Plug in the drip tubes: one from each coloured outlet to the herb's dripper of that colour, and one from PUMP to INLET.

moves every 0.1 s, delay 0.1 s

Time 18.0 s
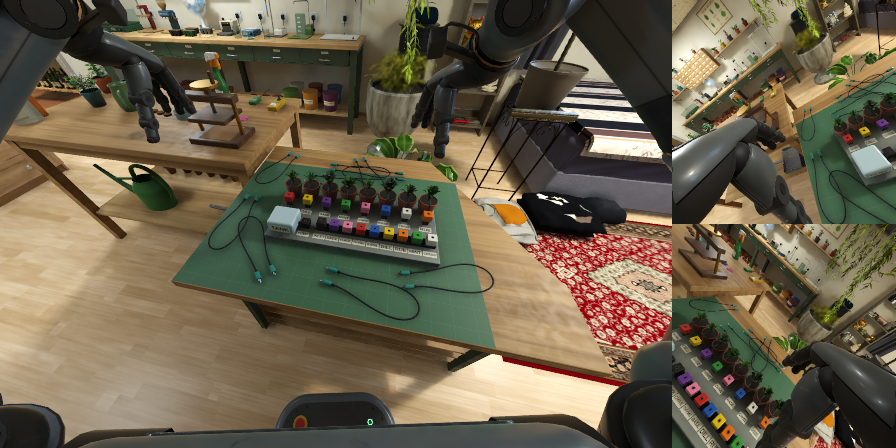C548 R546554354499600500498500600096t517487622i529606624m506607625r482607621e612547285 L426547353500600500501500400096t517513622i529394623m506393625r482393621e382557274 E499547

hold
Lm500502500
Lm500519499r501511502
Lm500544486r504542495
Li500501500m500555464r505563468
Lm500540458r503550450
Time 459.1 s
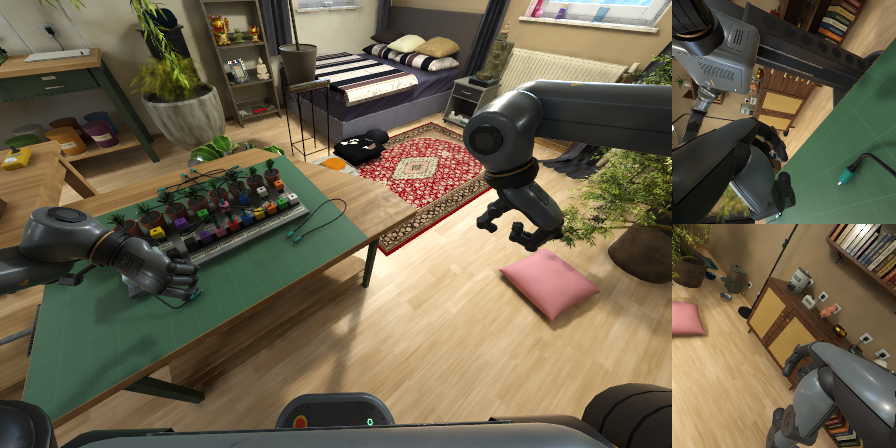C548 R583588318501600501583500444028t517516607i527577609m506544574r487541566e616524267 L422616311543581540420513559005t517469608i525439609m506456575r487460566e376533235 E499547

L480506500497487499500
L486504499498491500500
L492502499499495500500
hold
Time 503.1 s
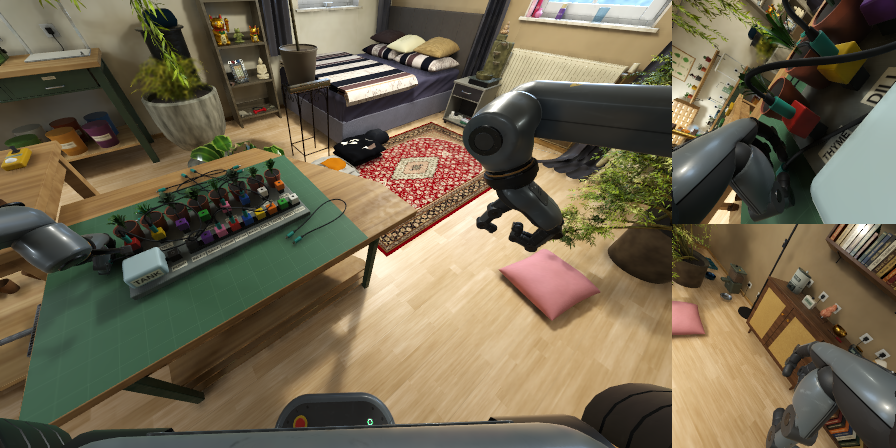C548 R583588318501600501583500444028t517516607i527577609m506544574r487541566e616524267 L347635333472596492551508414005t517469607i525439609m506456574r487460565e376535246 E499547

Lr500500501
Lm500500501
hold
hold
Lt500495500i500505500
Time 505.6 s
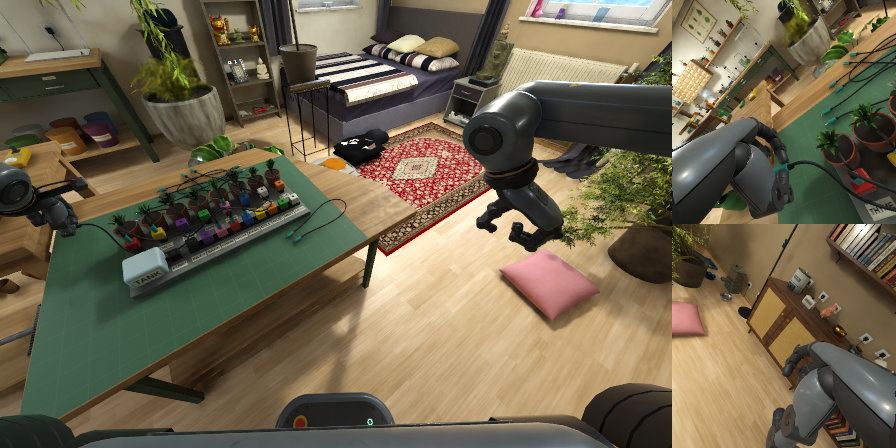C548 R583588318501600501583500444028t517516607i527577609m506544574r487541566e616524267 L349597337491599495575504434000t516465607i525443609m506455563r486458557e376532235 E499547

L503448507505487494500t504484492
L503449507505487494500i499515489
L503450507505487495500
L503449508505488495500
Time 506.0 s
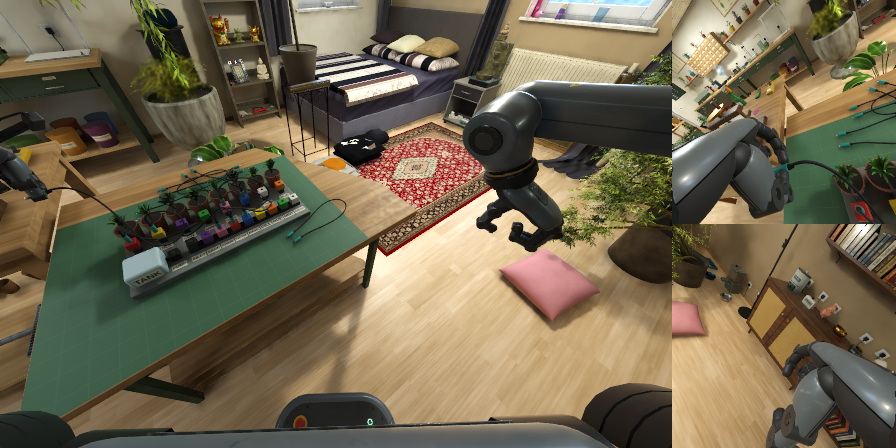C548 R583588318501600501583500444028t517516607i527577609m506544574r487541566e616524267 L350575340500600502587501450000t516465607i525443609m506455563r486458557e377530238 E499547

L504449507505488495500t504486493i499514491r500499500
L504450507506487496500t504484491i499515489
L504449507506487496500t504486493i499514491
L505449507506488496500t504485492i499515490e507486518
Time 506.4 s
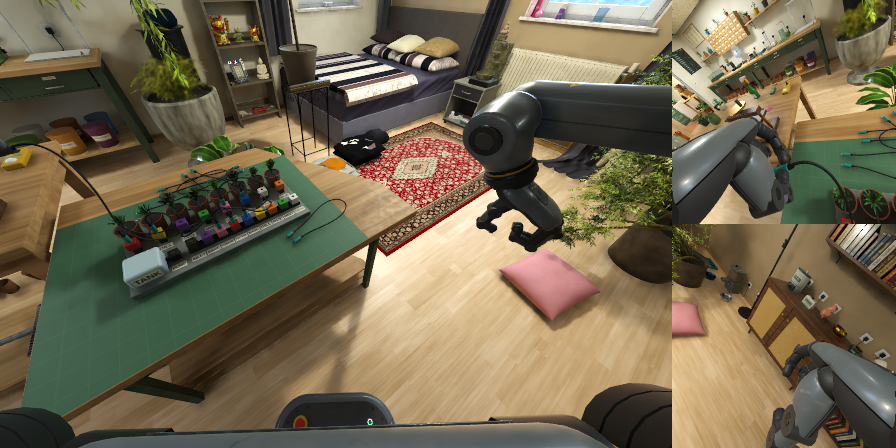C548 R583588318501600501583500444028t517516607i527577609m506544574r487541566e616524267 L352552344506599511595498468000t516465607i525443609m506455563r486457557e378527245 E499547

L509451507506488497500t504484492i499516489e509483518
L515452508507487497500t503488494i499512492
L525460509507487497500t503491496i499510494r500500499
L536468510507487498500t502493497i499508495
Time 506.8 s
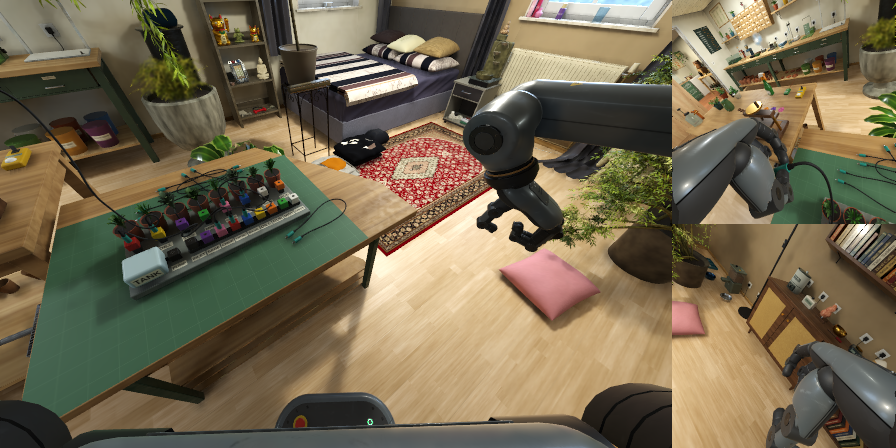C548 R583588318501600501583500444028t517516607i527577609m506544574r487541566e616524267 L357531347509597522599494486000t516465607i525443609m506455563r486457557e382520253 E499547

L543479510507487499500
L549489510507488498500
L551497510507488498500r500500501
L552502510507487499500
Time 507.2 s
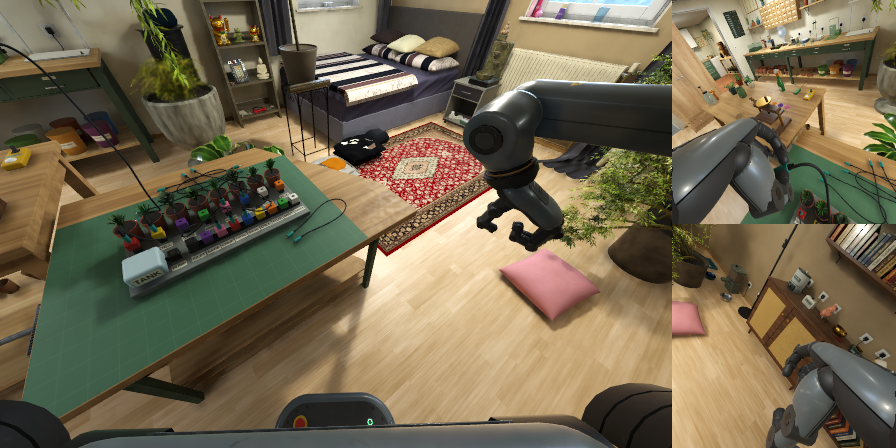C548 R583588318501600501583500444028t517516607i527577609m506544574r487541566e616524267 L376523352506594534600492505000t517465607i525443609m506455563r486457556e386516259 E499547

L551507509507487499500t503493497
L551510509508487499500e512491516
L550513509508487499500
L549515509508487500500
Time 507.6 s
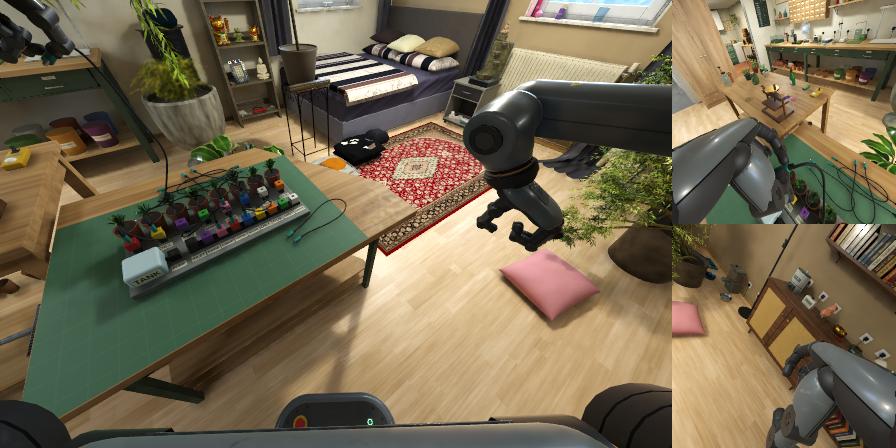C548 R583588318501600501583500444028t517516607i527577609m506544574r487541566e616524267 L399526356498589545597490523000t517465608i525443609m506455563r486457557e391513266 E499547

L548520509507488500500e519489521
L547523509507488501500e524484519
L546525508507487501500e529482519
L544528508507487501500e533482519
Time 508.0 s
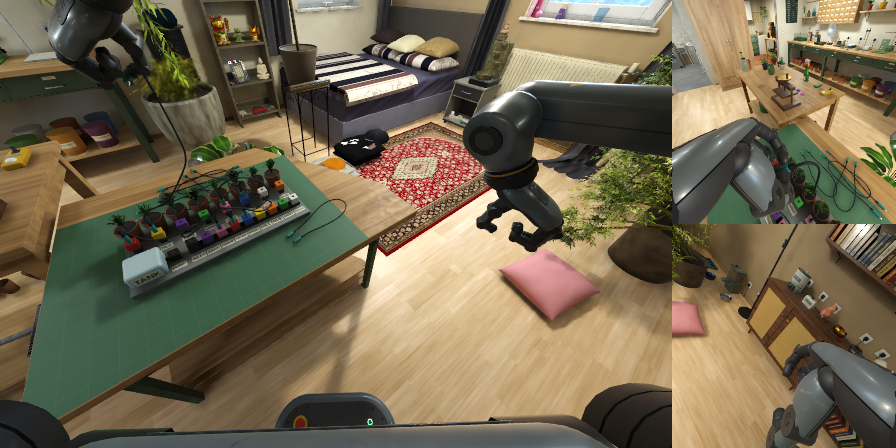C548 R583588318501600501583500444028t517516607i527577609m506544574r487541566e616524267 L419536360487584553591488540000t518465608i525443609m506455563r486457557e401507275 E499547

L542531508508487502500t501491496i499509494e537483519
L539534507507487502500t502490495i499511493e540487521
L536537507507488502500t502488494i499512492e537498524
L532541507507488502500t503486493i499513491e534508528
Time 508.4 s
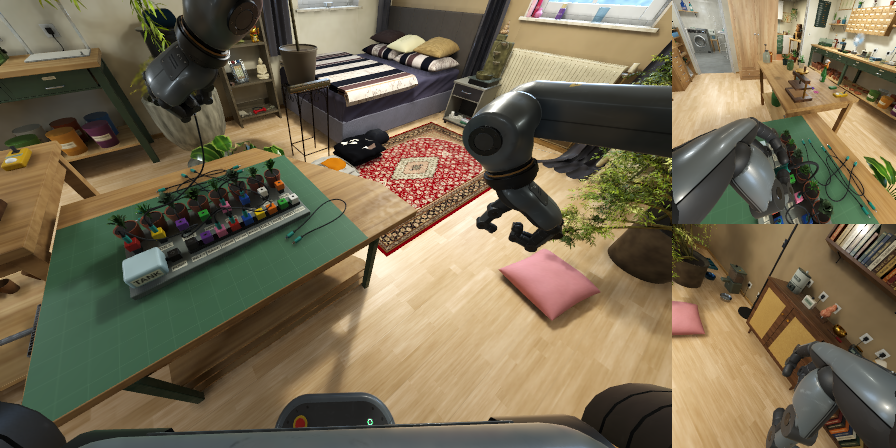C548 R583589318501600501583500444028t517516607i527577609m506544574r487541566e616524267 L436549363473577558582486556000t517465608i525443609m506455563r486457557e418502285 E499547

L526545507506487503500t503487494
L520548507506487503500t502489495i499511493
L513550506506488504500t502493497i500508495r500500499
L507552506506488504500
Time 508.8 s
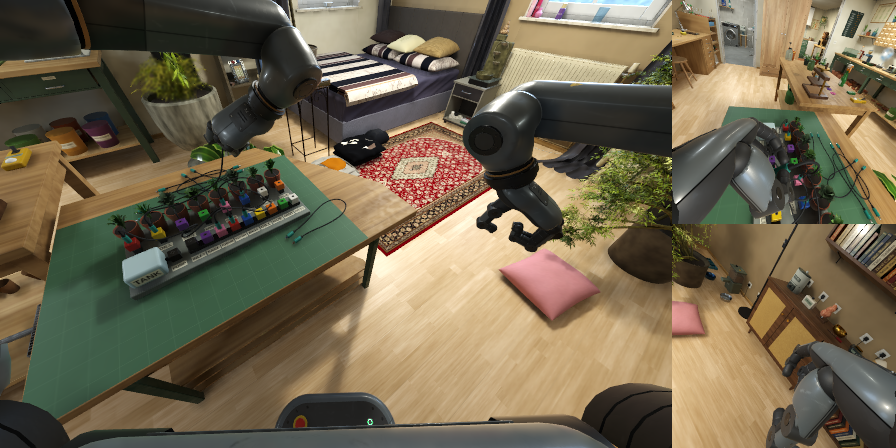C548 R583588318501600501583500444028t517516607i527577609m506544574r487541566e616524267 L446569366458569559570484569000t517465608i525443609m506455563r486457557e431511297 E499547

L502552506506488504500
L499552506506488505500
L498553505505488505500r500500501
L498553504505488505500
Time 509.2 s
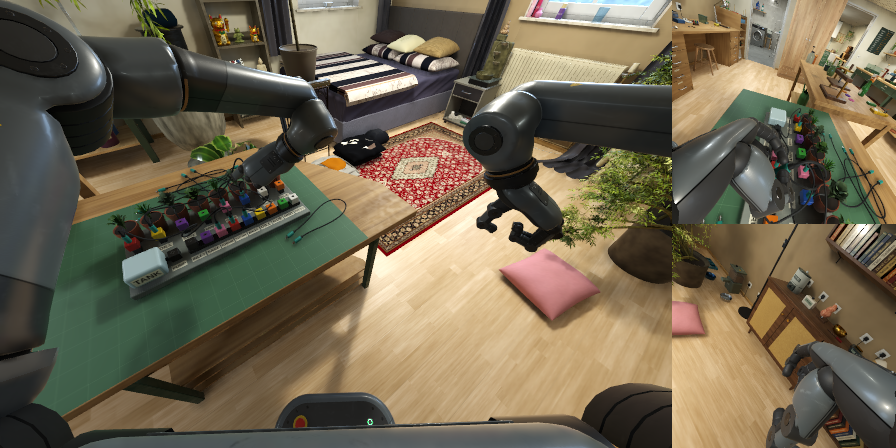C548 R583588318501600501583500444028t517516607i527577609m506544574r487541566e616524267 L447592368442560555557482580000t517465608i525443609m506455563r486457556e440527307 E499547

L498547503505489505500t502492496
L499538501504491504500t502491496i499510494
L500525500502495502500t502489495i499511493
L499511500501498501500t502490495
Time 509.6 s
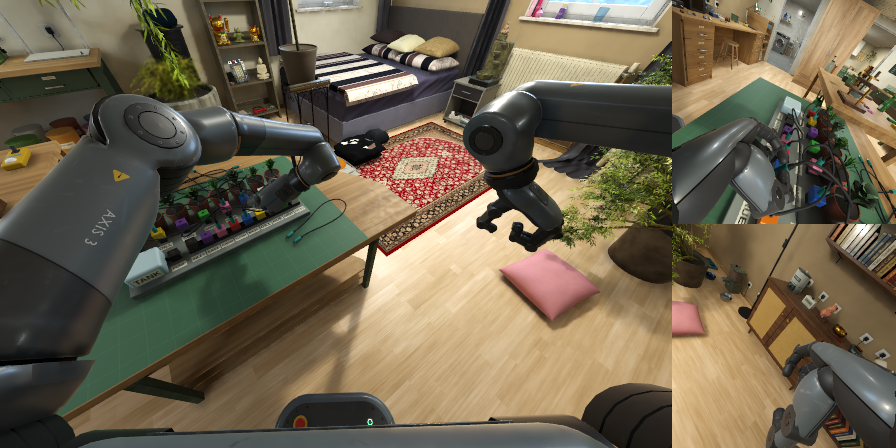C548 R583588318501600501583500444028t517516607i527577609m506544574r487541566e616524267 L446609369431553549547481586000t517465608i525443609m506455563r486457557e446539310 E499547

Lt502493497i499508495r500500499
hold
hold
hold
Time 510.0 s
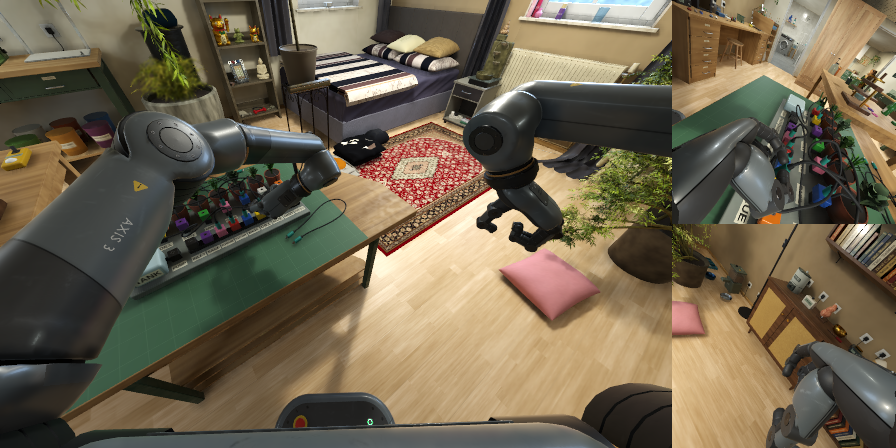C548 R583588318501600501583500444028t517516607i527577609m506544574r487541566e616524267 L445612369429552548545480587000t517465608i525443609m506455563r486457556e447542311 E499547

L498502501504502504500
L495504502509505508500t502494498i500507496r500500501
L494505503511506510500t502495498i500506496
L494505503510505511500
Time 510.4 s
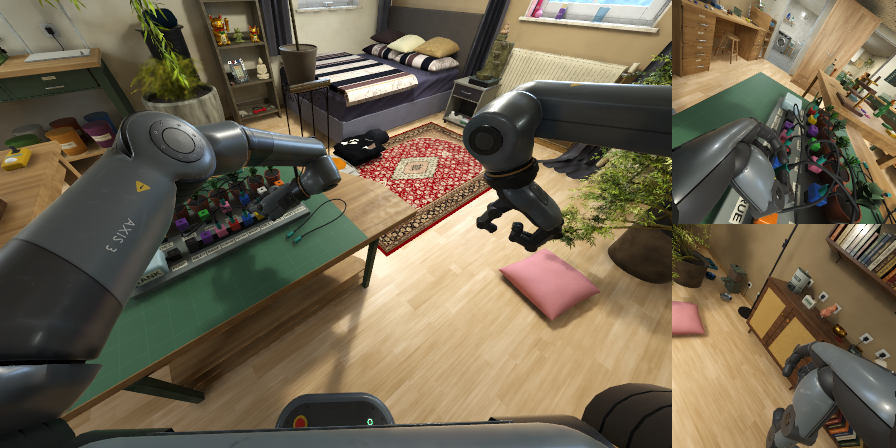C548 R583588318501600501583500444028t517516607i527577609m506544574r487541566e616524267 L444613370428542556551477583000t517465608i525443609m506455563r486457556e448542311 E499547

L494505503510505510500t501494498i500506497
L494505503510505509500
L496507501506503506500
L498508500
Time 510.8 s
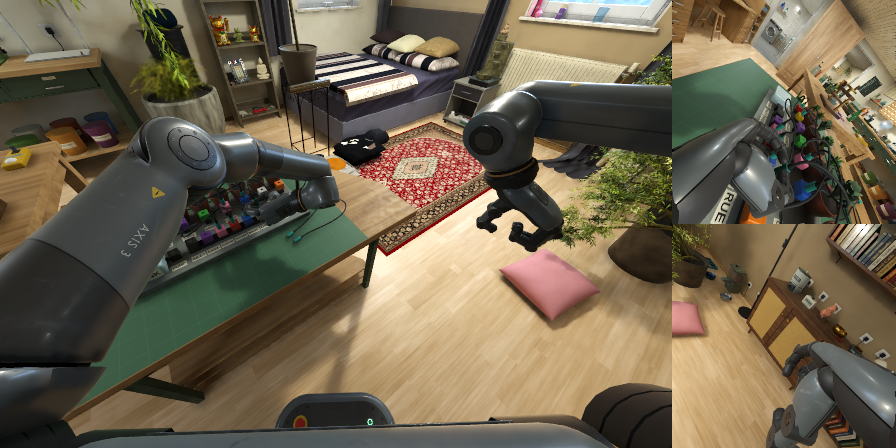C548 R583588318501600501583500444028t517516607i527577609m506544574r487541566e616524267 L441614372428523566560473575000t517465608i525443609m506455563r486457557e451545311 E499547

L499505500
L500503500500500500500t501494497
L500501500
Lt501493497i499508496
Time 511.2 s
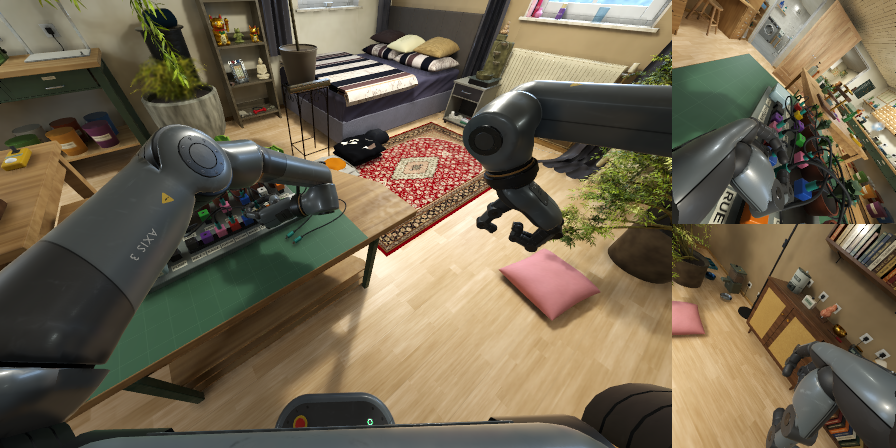C548 R583588318501600501583500444028t517516607i527577609m506544574r487541566e616524267 L441616372428521566561473575000t517465608i525443610m506455563r486457557e452546311 E499547

Lt502492496i499509495
Lt502491496i499510494
L499502501t502490495
L498504501
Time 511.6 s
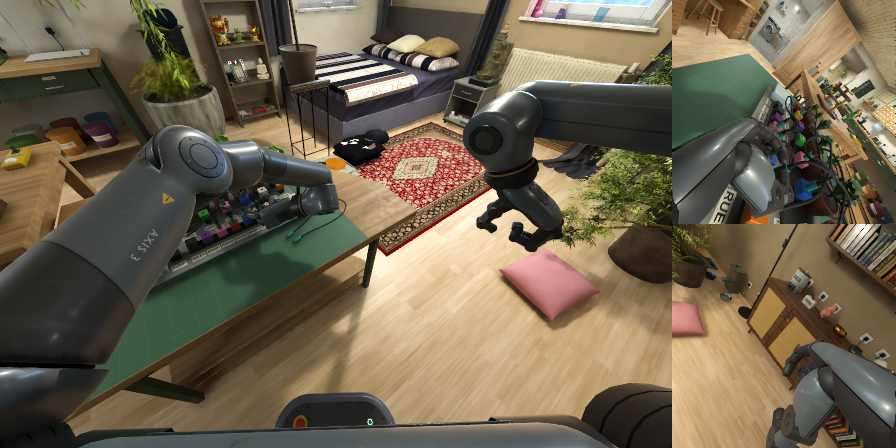C548 R583588318501600501583500444028t517516607i527577609m506544574r487541566e616524267 L441616372428521566561473575000t517465608i525443610m506455563r486457557e452547311 E499547

L498505501t502492496i499509495
L499505500t502491496i499510494
L500505500
L500504500
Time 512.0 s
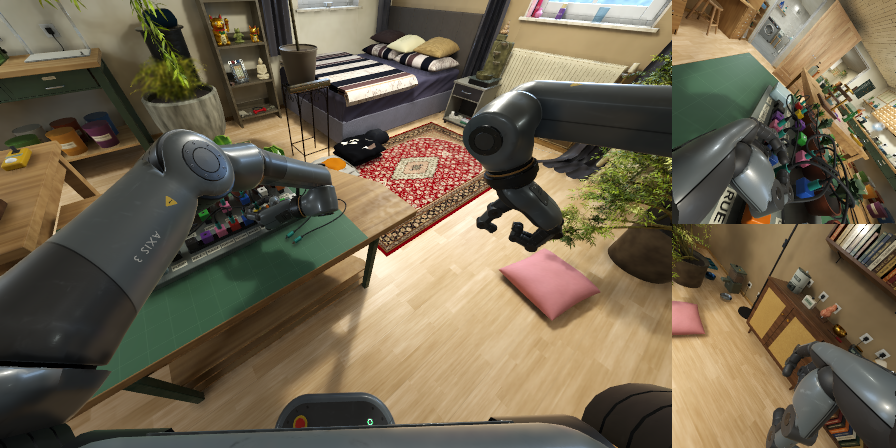C548 R583588318501600501583500444028t517516607i527577609m506544574r487541566e616524267 L441618372428521566560473575000t517465608i525443610m506455563r486457557e452548311 E499547

L501504499500500499500
L501504499499500497500
L501505499498500496500
L502505498497500497500
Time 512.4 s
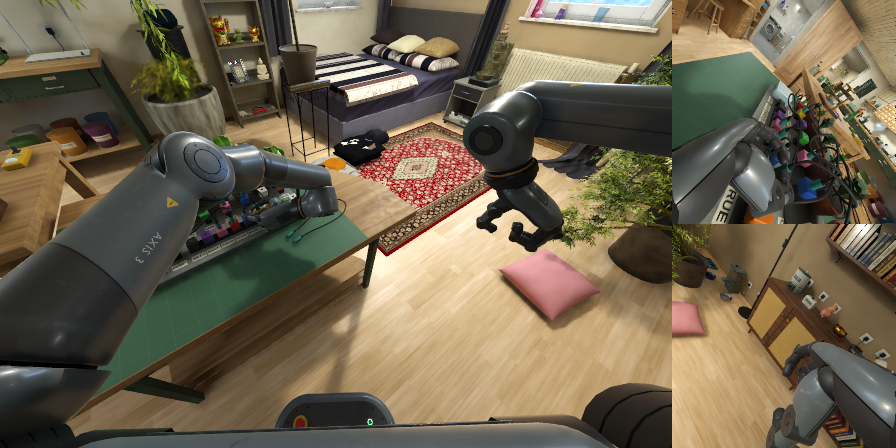C548 R583588318501600501583500444028t517516607i527577609m506544574r487541566e616524267 L441619372428523565560472575000t517465608i525444610m506455563r486457557e451548311 E499547

L502505498497500497500
L502504498497500497500
L502503498
hold
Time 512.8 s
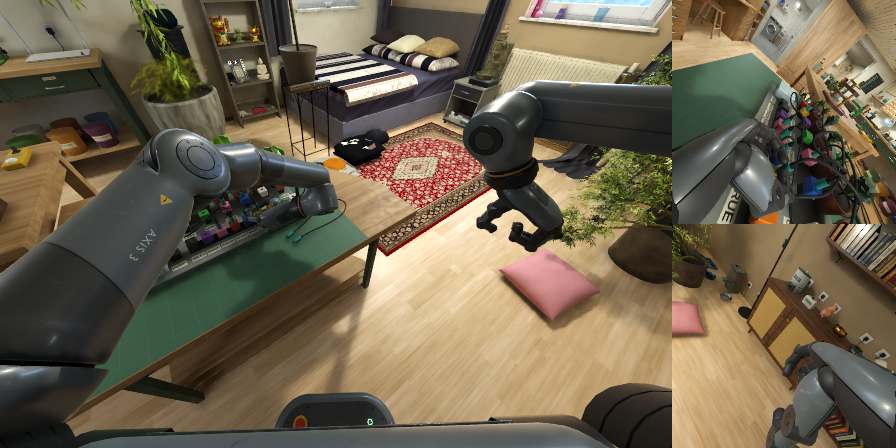C548 R583588318501600501583500444028t517516607i527577609m506544574r487541566e616524267 L442620371429528564558473577000t517465608i525443610m506455563r486457557e450547311 E499547

hold
hold
hold
hold
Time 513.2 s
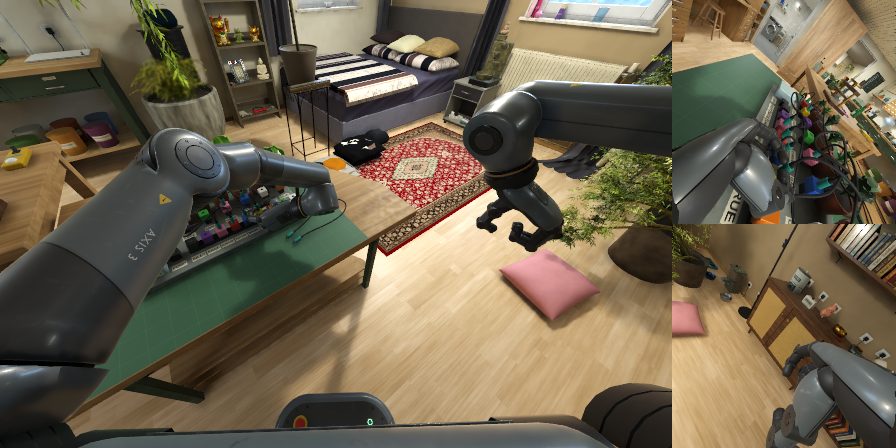C548 R583588318501600501583500444028t517516607i527577609m506544574r487541566e616524267 L442620371429529564558473577000t517465608i525443610m506455563r486457557e450547311 E499547

L502502500t503483491i499516489m500500502r500501501
Lt505475484i498523482
Lt506471480i498526477m500500501
L502503499m500500499r500500499
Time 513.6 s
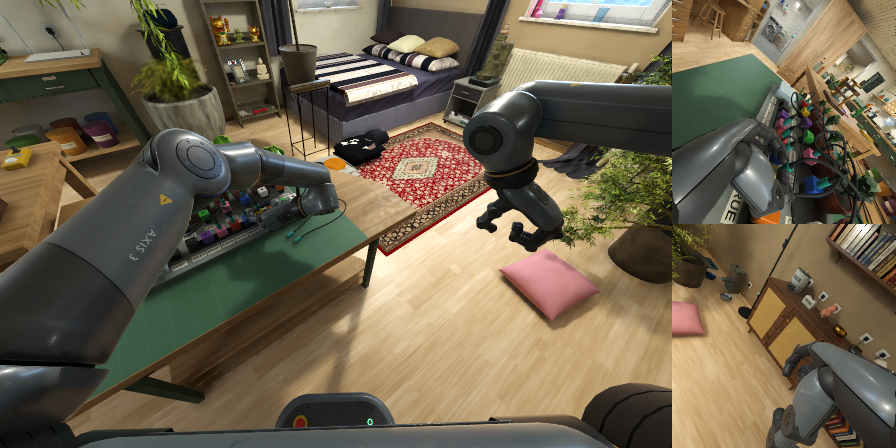C548 R583588318501600501583500444028t517516607i527577609m506544574r487541566e616524267 L442620371429529564558473577000t516465608i525444610m506455565r487458558e450547311 E499547

L502506499i498527477
L502509498
L501511497t508470479
L502514497
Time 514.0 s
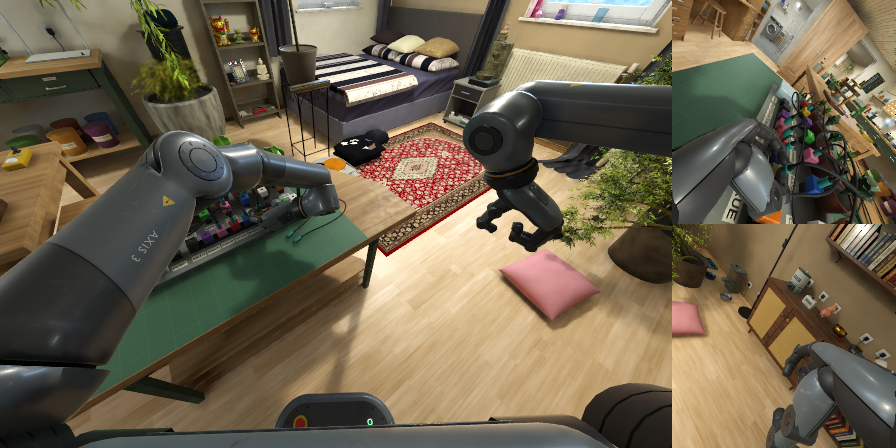C548 R583588318501600501583500444028t517516607i527577609m506544574r487541566e616524267 L442620372429528565558473576000t514465608i525445610m506455564r486458556e451548312 E499547

L502516497
L502518496
Li498527476
hold
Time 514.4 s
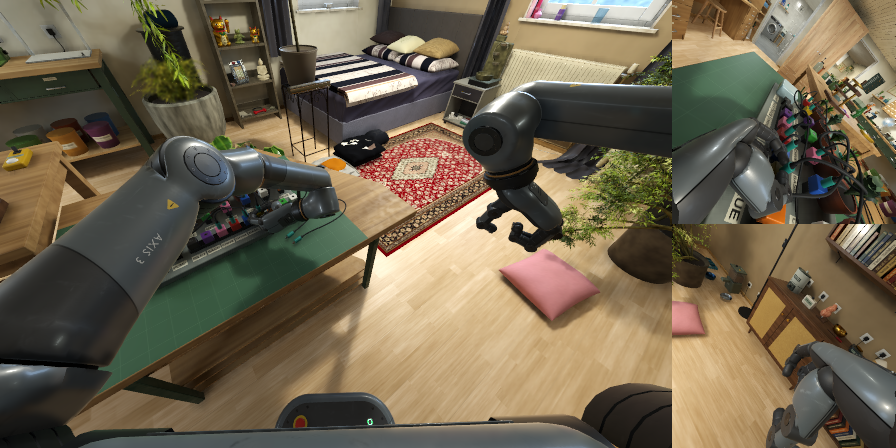C548 R583588318501600501583500444028t517516607i527577609m506544574r487541566e616524268 L442622371429527564558472576000t515465609i525445610m506455564r486458556e451550312 E499547

hold
L501506499499500499500t508469478
L500502501500500499500t507474483i499523481m500500501r500500501
L500501501501500500500t504488492i499510491m500500506r500501505
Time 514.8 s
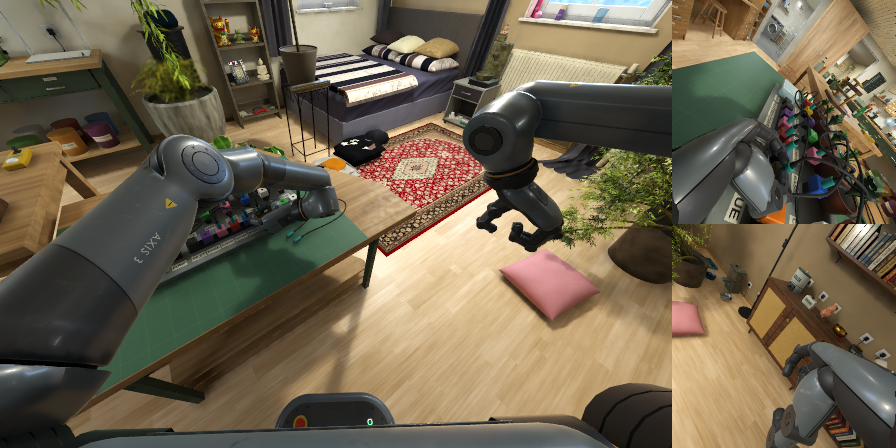C548 R583588318501600501583500444028t517516607i527577609m506544574r487541566e616524267 L442622371429528564558472576000t515465609i525444611m506455564r486458557e451549311 E499547

Lt503502498i501497497m500501510r500502508
L500499500t503505499i501494498m500501509r500500507
L501496498i501494499r500501505
L502491498t501504501i500494501m500500502r500501503
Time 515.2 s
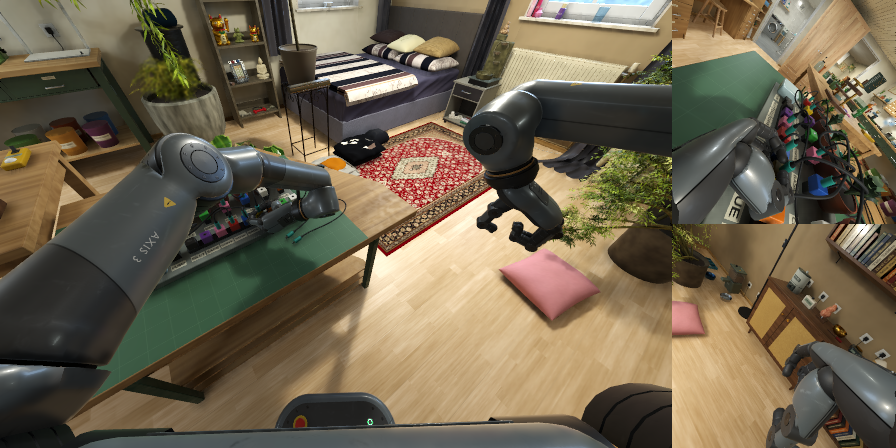C548 R583588318501600501583500444028t517516607i527577609m506544574r487541566e616524267 L442621371429527565558472576004t517468607i525439608m506456574r487459565e451548311 E499547

L503486497t500501500
L504478496i500499500
L505473495
L503481497i500501500
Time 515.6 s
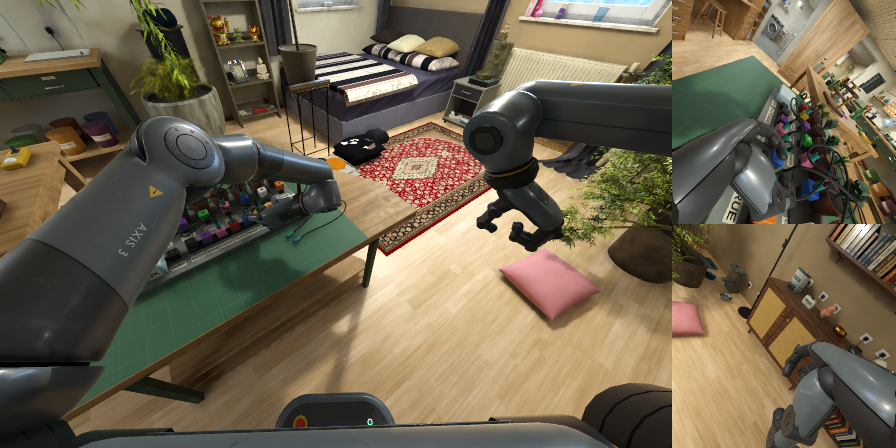C548 R583588318501600501583500444028t517516607i527577609m506544574r487541566e616524267 L444613369429527565558471576007t518470607i525437609m506456575r487460567e449541310 E499547

L501493499i500502500
hold
hold
L501501499497503498500e499494499
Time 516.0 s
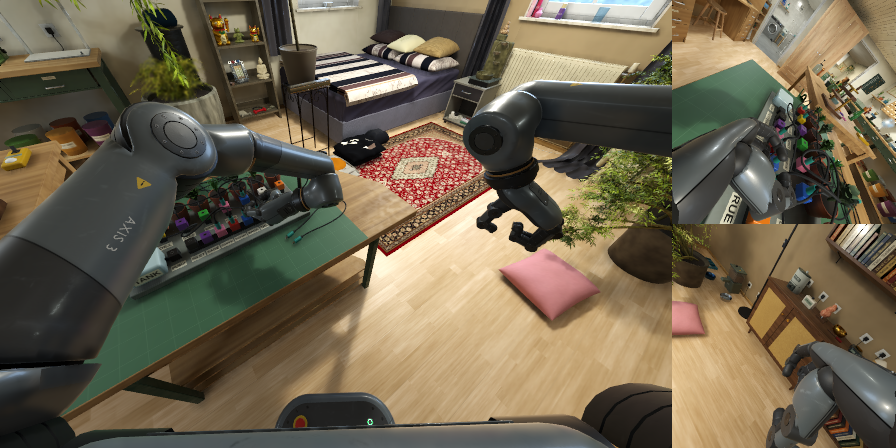C548 R583588318501600501583500444028t517516607i527577609m506544574r487541566e616524267 L444611369429527565558471576006t518469607i525438609m506456575r487460567e449540310 E499547

L503500497494506495500
L505498497493509492500
L506498497491511491500
L506498496490512491500
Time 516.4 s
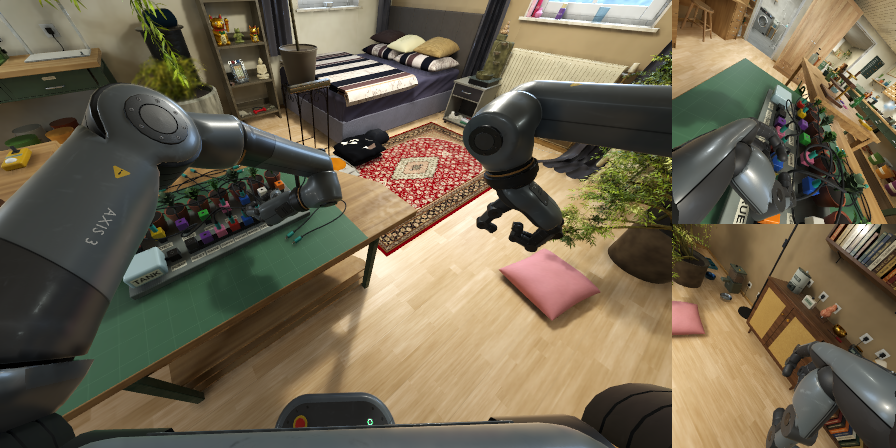C548 R583588318501600501583500444028t517516607i527577609m506544574r487541566e616524267 L447611368441541569565473571006t518469607i525439609m506456575r487460567e445533309 E499547

L506499496489512492500
L507499497488512492500
L507499497488512493500
L506498497488512493500
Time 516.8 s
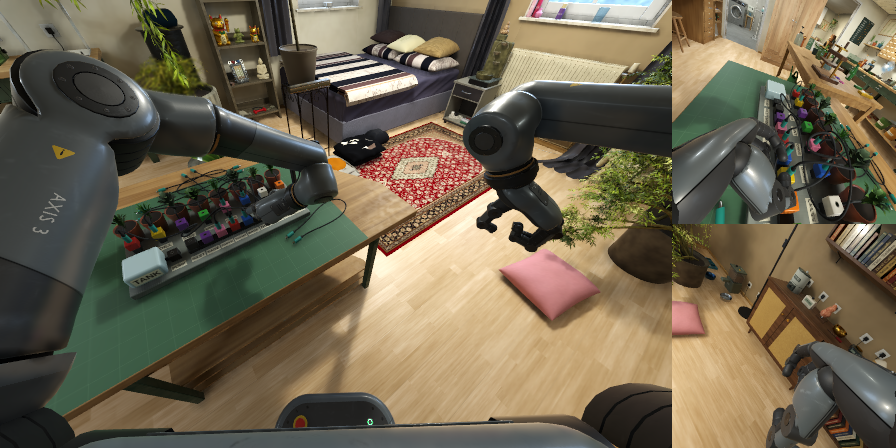C548 R583588318501600501583500444028t517516607i527577609m506544574r487541566e616524267 L450611366459559569574477563006t518469607i525439609m506456575r487460567e438527307 E499547

L506498497488512493500
L505499496488512494500
L505500496488512495500
L506500497487511496500
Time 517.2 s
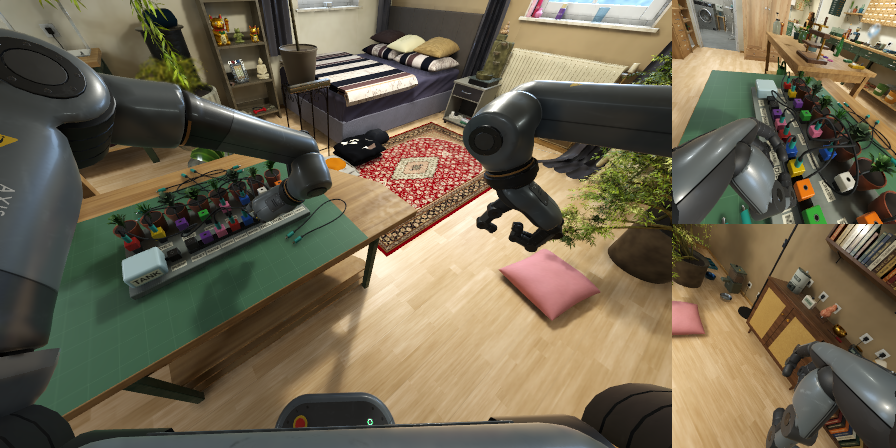C548 R583588318501600501583500444028t517516607i527577609m506544574r487541566e616524267 L453611364478575563583480553006t518469607i525439609m506456575r487460567e431524304 E499547

L506499498487511496500
L506500497487512496500
L506500497487512497500
L506501497486512498500
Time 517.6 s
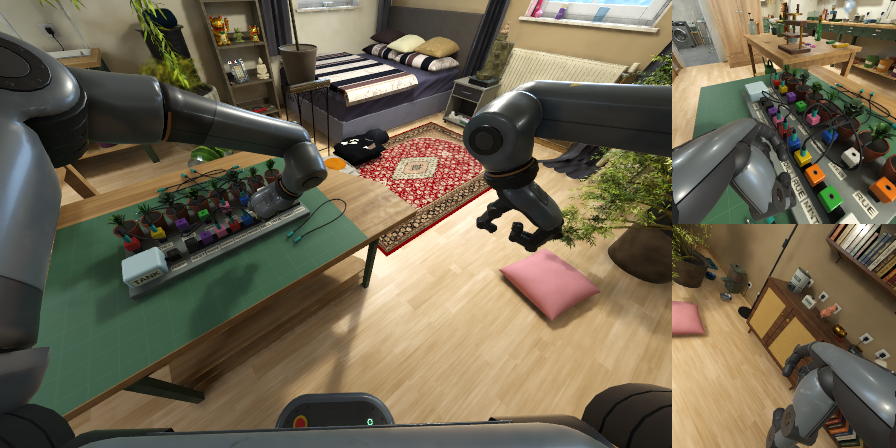C548 R583588318501600501583500444028t517516607i527577609m506544574r487541566e616524267 L457612363492587549590485541006t518469607i525439609m506456575r487460567e427523303 E499547

L505501498486512499500
L506501498487512499500
L506501497487511499500
L505501497486511500500
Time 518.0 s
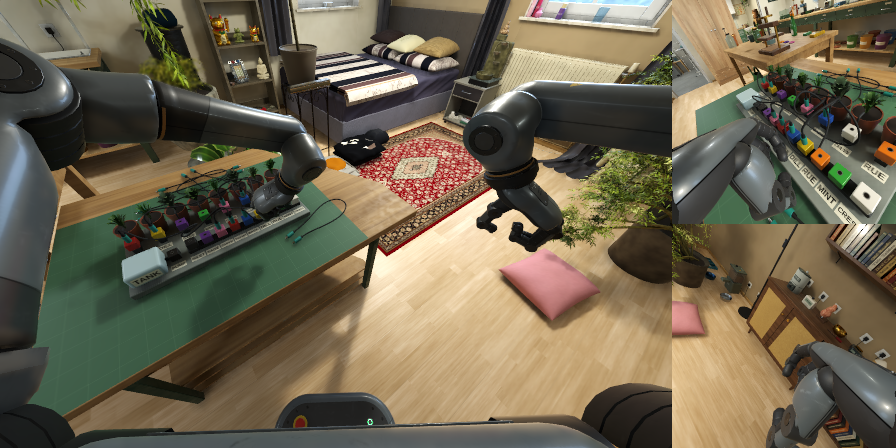C548 R583588318501600501583500444028t517516607i527577609m506544574r487541566e616524267 L460612361501595530596491527006t518469607i525439609m506456575r487460567e426524303 E499547

L506501497486512501500
L507502498487512501500
L507502498487512502500
L506502498487512503500
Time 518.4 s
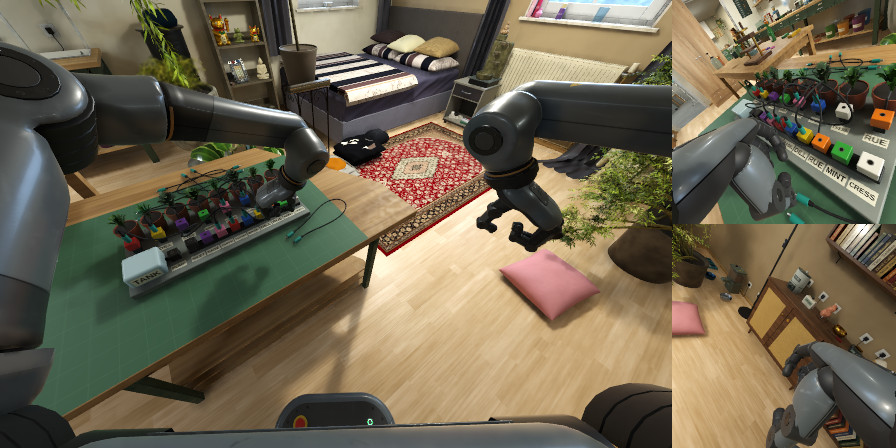C548 R583588318501600501583500444028t517516607i527577609m506544574r487541566e616524267 L462613359502600510599497510006t518469607i525439609m506456575r487460567e429526304 E499547

L506503497487512503500
L506503497487512504500
L507503498487511504500
L507503498487511505500
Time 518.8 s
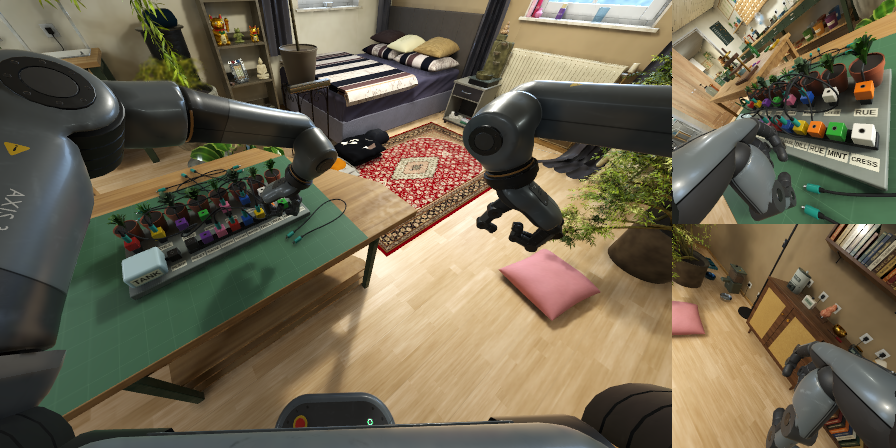C548 R583588318501600501583500444028t517516607i527577609m506544574r487541566e616524267 L465614357497599489600502493006t518469607i525439609m506456575r487460567e434529307 E499547

L507503498488512506500
L506504498489512506500
L507504497488512506500
L507504497488512507500
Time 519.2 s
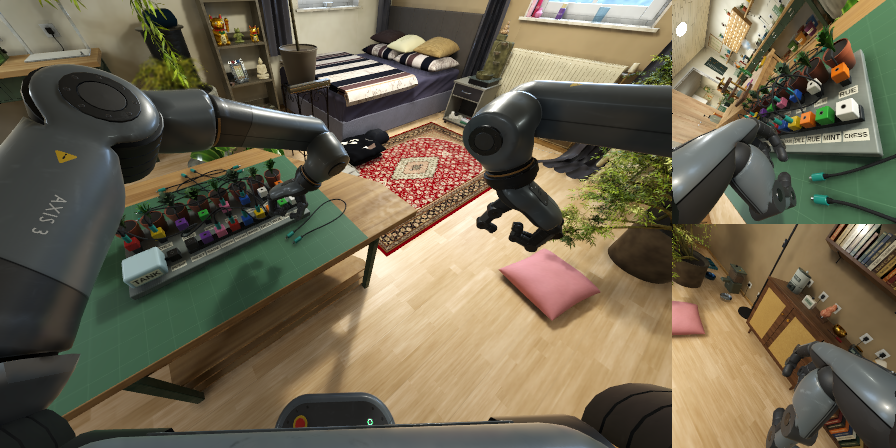C548 R583588318501600501583500444028t517516607i527577609m506544574r487541566e616524267 L468616356484595473596508474006t518469607i525439609m506456575r487460567e441532308 E499547

L507504498489512508500
L507504498490512508500
L507504498490511508500
L506503498492510508500
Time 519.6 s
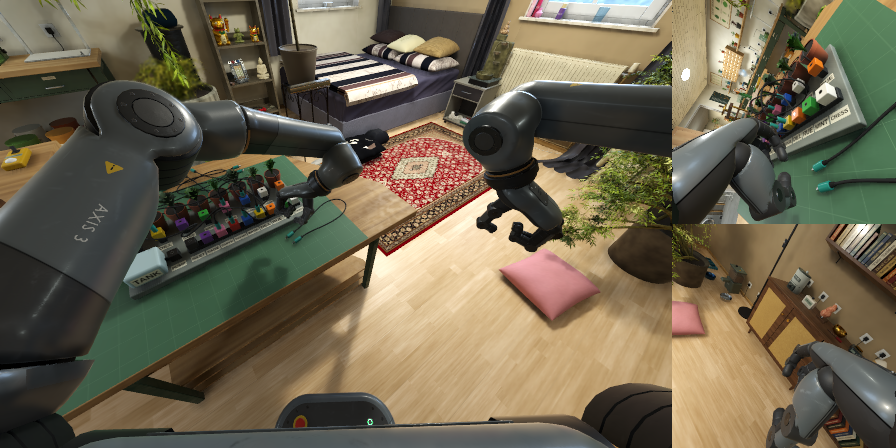C548 R583588318501600501583500444028t517516607i527577609m506544574r487541566e616524267 L470617355470588463590513457006t518469607i525439609m506456575r487460567e448535309 E499547

L505503498494508506500
L503501499497504503500
L500500499499501501500
L499500500
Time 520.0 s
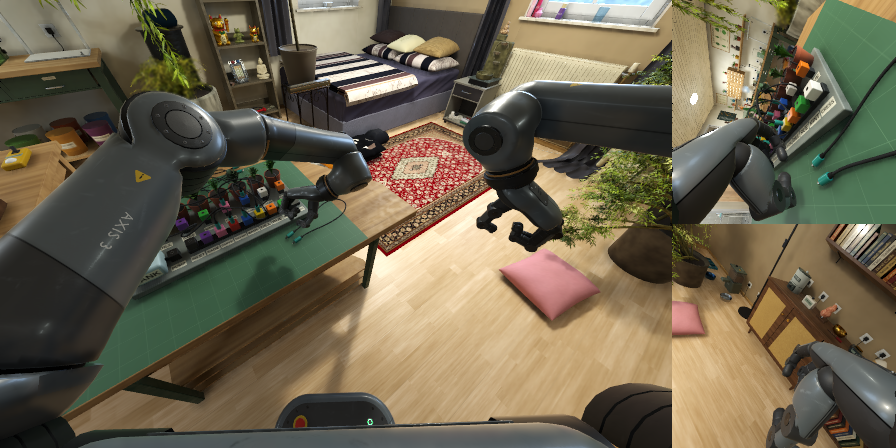C548 R583588318501600501583500444028t517516607i527577609m506544574r487541566e616524267 L471618354460582460584516448006t518469607i525439609m506456575r487460567e454537309 E499547

hold
L501502499
L502511495
L503521491501501500500
